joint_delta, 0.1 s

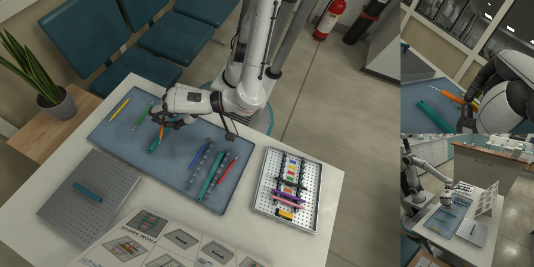R joints -16 1 121 -104 87 96, 587 -111 79, 27 -50 -82, 29 -77 57, 0, tips 24 53 154, 26 78 157, 9 63 90, -14 59 80, -31 59 73. Torso joints 256. Base. Camera 853 142 682, -43 -18 -88, -45 89 4

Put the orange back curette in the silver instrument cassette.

R412498554408541538500t501508496i501493496m500501499r500501499l500501499 B500500500
